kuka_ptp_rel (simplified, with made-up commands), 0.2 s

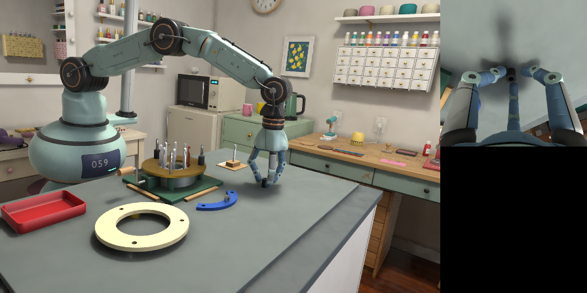R joints -15 59 53 -1 63 6, 643 181 37, 0 0 -100, 98 18 0, 30, tips 0 -24 147, 19 12 147, -20 12 147. Torso joints 310. Base. Camera 1036 -553 334, -59 76 -25, 78 63 7

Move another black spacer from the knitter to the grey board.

PTP_REL {A1 -0.02, A2 -1.15, A3 -0.13, A4 0.01, A5 1.29, A6 -0.01}
GRIP(34.8)
